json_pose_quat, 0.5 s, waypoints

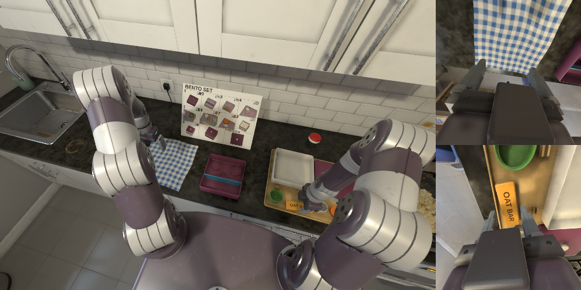R 332 -277 58, 1 -1 -100, 100 7 1, 51. L 394 426 168, 0 0 -100, 0 -100 0, 94. Base. Camera 13 19 827, 57 15 -81, 25 -97 0
{"right": {"position": [0.332, -0.277, 0.058], "rotation": [0.004, 0.682, 0.732, 0.000], "gripper": 0.051}, "left": {"position": [0.394, 0.426, 0.168], "rotation": [0.001, 1.000, 0.000, -0.001], "gripper": 0.094}, "base": [0.000, 0.000, 0.000]}

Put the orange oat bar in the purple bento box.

{"right": {"position": [0.334, -0.275, 0.033], "rotation": [0.004, 0.676, 0.737, 0.001], "gripper": 0.049}, "left": {"position": [0.394, 0.426, 0.167], "rotation": [0.000, 1.000, 0.000, 0.000]}}
